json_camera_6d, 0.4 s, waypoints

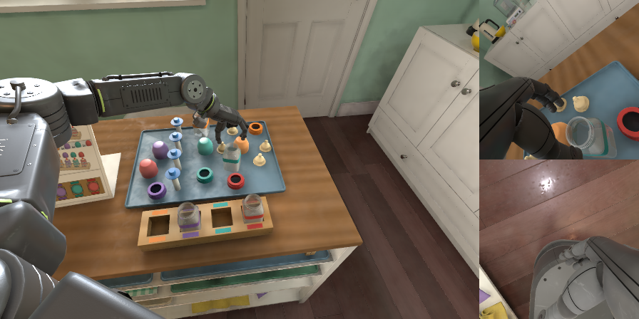R 273 682 684, -46 -14 88, 22 94 27, 81, tips 13 -10 103, 18 89 104, 3 90 105, -11 90 102, -24 88 86. L -25 -63 693, 0 67 74, -95 23 -20, 57, tips 12 -4 104, 20 -74 105, 5 -74 105, -8 -34 55, -18 -33 50. Base. Head 22 48. Camera 1367, 0 -67 -74
{"right": {"position": [0.273, 0.682, 0.684], "rotation": [0.862, -0.314, 0.398, 0.219, 0.938, 0.268], "gripper": 0.081, "thumb": [0.013, -0.010, 0.103], "index": [0.018, 0.089, 0.104], "middle": [0.003, 0.090, 0.105], "ring": [-0.011, 0.090, 0.102], "little": [-0.024, 0.088, 0.086]}, "left": {"position": [-0.025, -0.063, 0.693], "rotation": [0.307, 0.707, -0.637, -0.952, 0.231, -0.203], "gripper": 0.057, "thumb": [0.012, -0.004, 0.104], "index": [0.020, -0.074, 0.105], "middle": [0.005, -0.074, 0.105], "ring": [-0.008, -0.034, 0.055], "little": [-0.018, -0.033, 0.050]}, "base": [0.000, 0.000, 0.000], "head": [0.386, 0.838]}

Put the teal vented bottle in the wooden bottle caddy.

{"right": {"position": [0.273, 0.682, 0.684], "rotation": [0.862, -0.315, 0.397, 0.219, 0.938, 0.268], "gripper": 0.081, "thumb": [0.013, -0.010, 0.103], "index": [0.018, 0.089, 0.104], "middle": [0.003, 0.090, 0.105], "ring": [-0.011, 0.090, 0.102], "little": [-0.024, 0.088, 0.086]}, "left": {"position": [-0.025, -0.037, 0.722], "rotation": [0.307, 0.711, -0.633, -0.952, 0.228, -0.206], "gripper": 0.057, "thumb": [0.012, -0.004, 0.104], "index": [0.020, -0.074, 0.105], "middle": [0.005, -0.074, 0.105], "ring": [-0.008, -0.034, 0.056], "little": [-0.018, -0.033, 0.050]}, "base": [0.000, 0.000, 0.000], "head": [0.388, 0.838]}
